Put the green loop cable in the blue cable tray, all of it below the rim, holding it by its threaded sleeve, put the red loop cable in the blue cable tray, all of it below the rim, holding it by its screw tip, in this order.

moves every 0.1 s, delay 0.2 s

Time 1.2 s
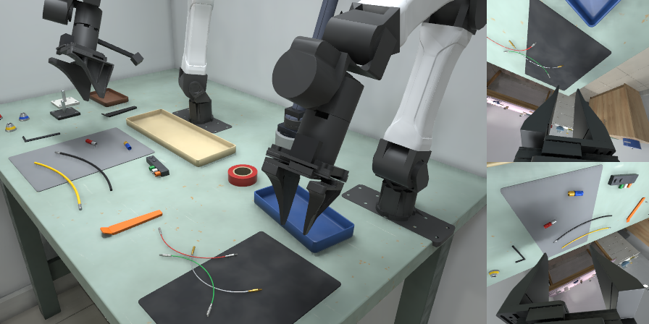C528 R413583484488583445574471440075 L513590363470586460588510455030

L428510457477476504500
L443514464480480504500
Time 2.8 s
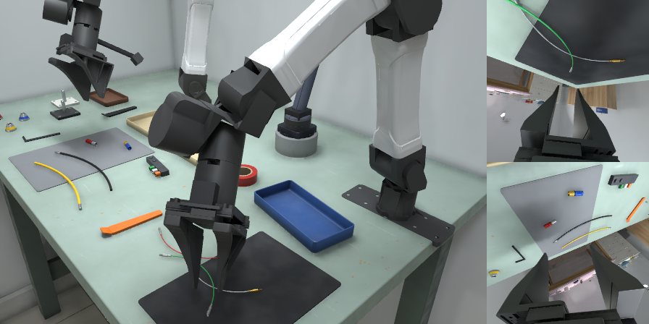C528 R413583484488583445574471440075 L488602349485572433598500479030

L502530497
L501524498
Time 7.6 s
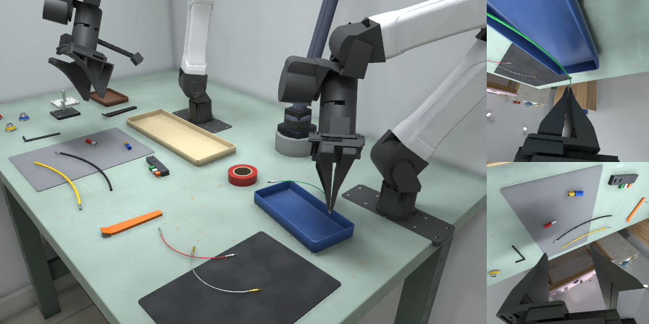C528 R413583484488583445574471440075 L536597388491576436599501487002

L494524502
L494520500
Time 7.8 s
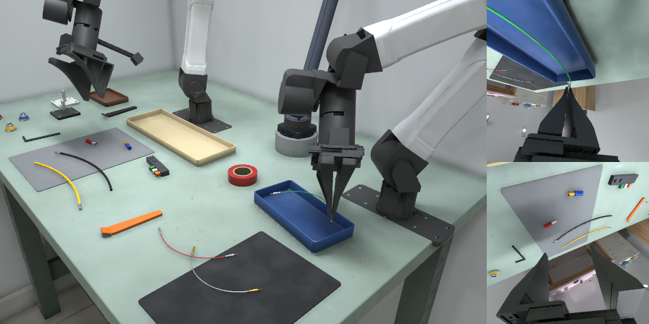C528 R413583484488583445574471440075 L536602388492576435599499487002

L494518499
L495515498
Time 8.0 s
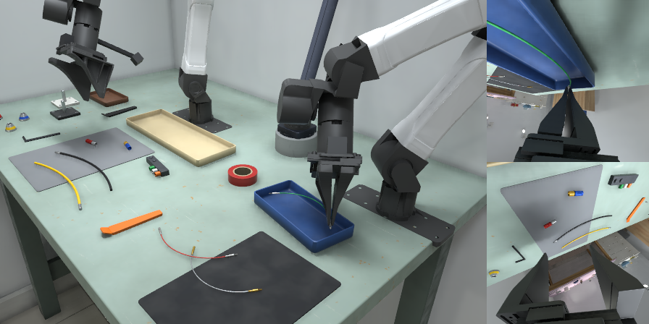C528 R413583484488583445574471440075 L536605389492576435599499488002

L495512498499499503511
L495508498
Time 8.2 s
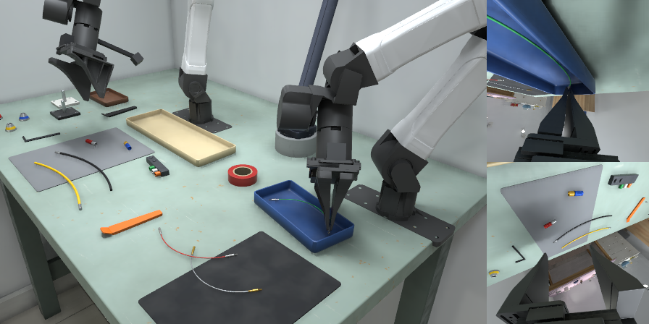C528 R413583484488583445574471440075 L536607389492576435599500488002

hold
hold
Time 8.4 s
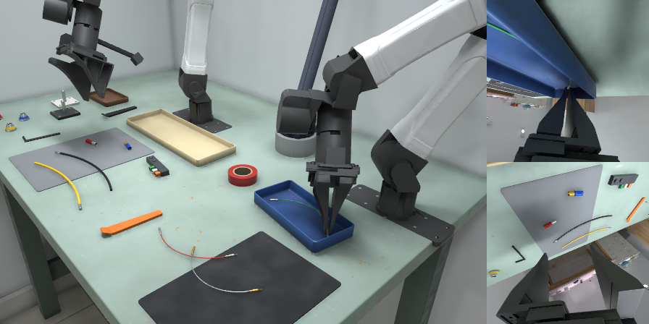C528 R413583484488583445574471440075 L535608389491576435599501488013

hold
hold
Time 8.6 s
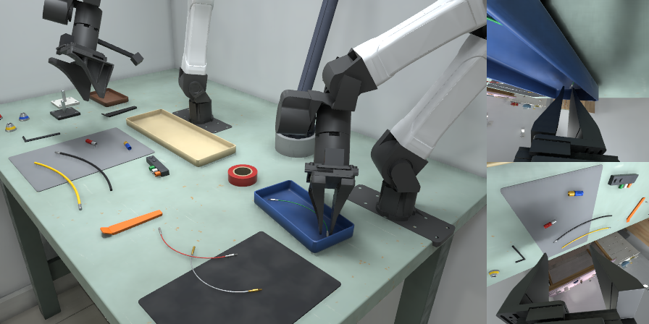C528 R413583484488583445574471440075 L534608389491576435599502488013

hold
L500493499499500501500
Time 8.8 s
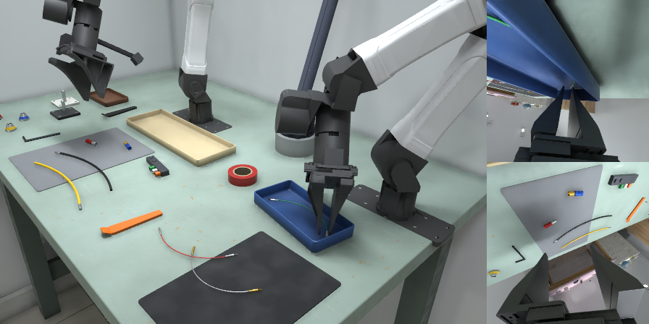C528 R413583484488583445574471440075 L534608389490576435599503488013

L498482499499500502500
L498469499
L495458498500502502503
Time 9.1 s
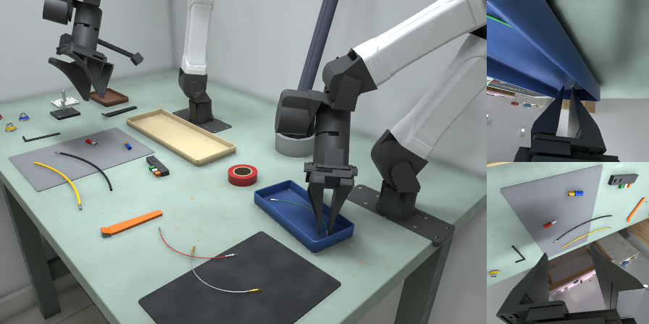C528 R413583484488583445574471440075 L534608389490576435599503488013

L488456497500507503500
L484463496500512502503
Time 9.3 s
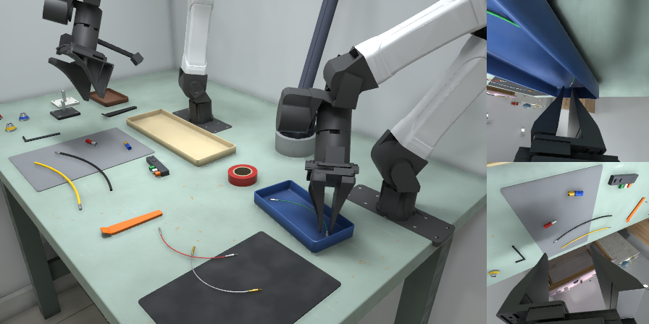C528 R413583484488583445574471440075 L534605389489575435599504488013

L483481495500519498500
L481497494499525495503
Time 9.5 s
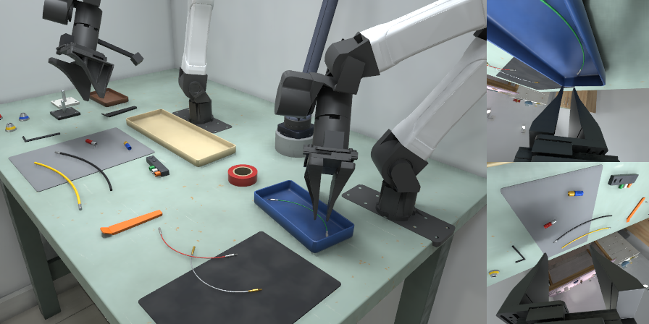C528 R413583484488583445574471440075 L531598388485575435599508486019

L474506493499530494500
L466508492499533495503
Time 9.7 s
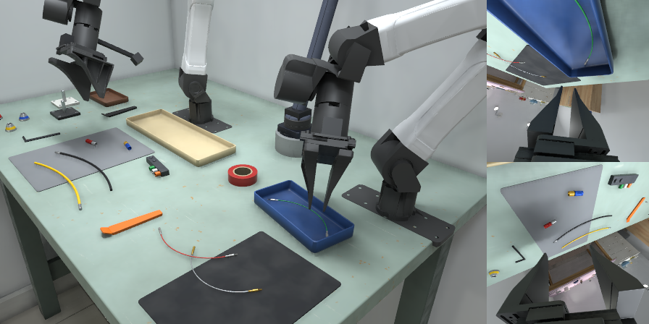C528 R413583484488583445574471440075 L530595387482575436598507480022

L462509491499535496500
L458507491498537498503
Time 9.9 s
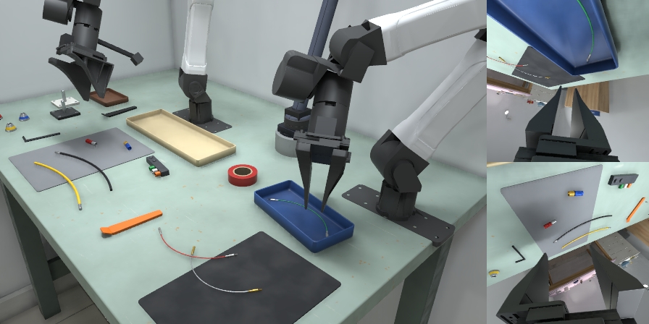C528 R413583484488583445574471440075 L527595386477575438595504470025

L453499490497537502500
L449492489497538505500
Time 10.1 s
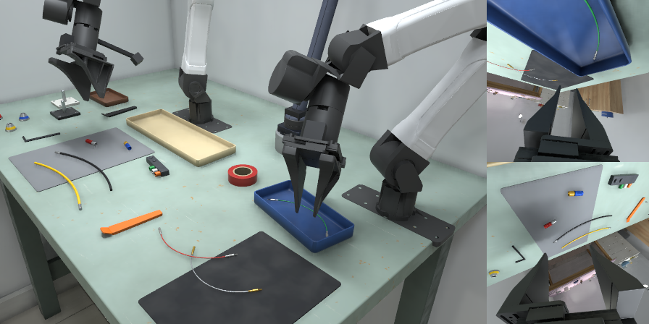C528 R413583484488583445574471440075 L523597384471576442590501457028

L447490488496537506500
L447490488496537506500
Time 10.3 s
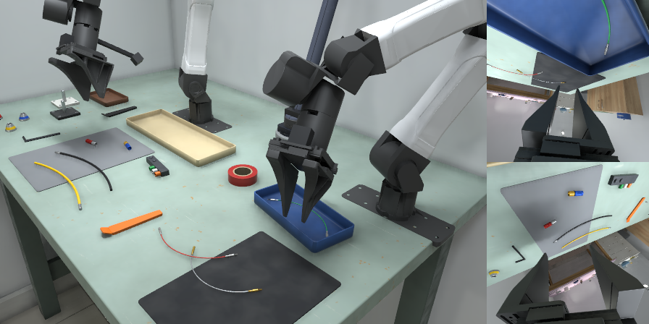C528 R413583484488583445574471440075 L518597383463576446583501445028

L446490488496538507500
L446489488496538508500
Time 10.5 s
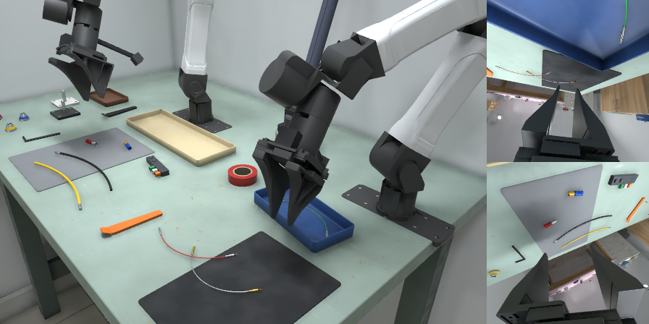C528 R413583484488583445574471440075 L513598381456576452575501433028

L448490488496537509500
L453494490496535508500
